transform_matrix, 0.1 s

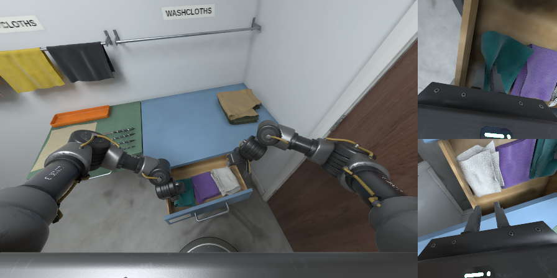R 509 -117 852, 23 24 -94, -30 94 17, 29. L 414 168 717, 25 0 -97, 31 -95 8, 13. Base. Head 0 50. Camera 127 0 1503, 64 0 -77, 0 -100 0
right matrix: -0.925 -0.303 0.230 0.509 -0.246 0.938 0.244 -0.117 -0.290 0.169 -0.942 0.852; gripper: 0.029
left matrix: 0.918 0.308 0.251 0.414 0.317 -0.948 0.003 0.168 0.239 0.076 -0.968 0.717; gripper: 0.013
base: 0.000 0.000 0.000
head: 0.000 0.878

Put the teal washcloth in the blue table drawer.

left matrix: 0.918 0.308 0.250 0.414 0.315 -0.949 0.012 0.167 0.241 0.068 -0.968 0.720; gripper: 0.033
head: 0.002 0.878
